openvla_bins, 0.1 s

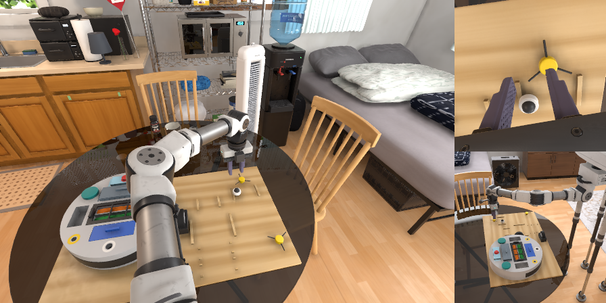R 34 75 840, 0 79 61, 95 -19 24, 36. Base. Camera 656, 0 -79 -61

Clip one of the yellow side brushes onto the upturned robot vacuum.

133 130 130 128 128 128 84 128 128 128
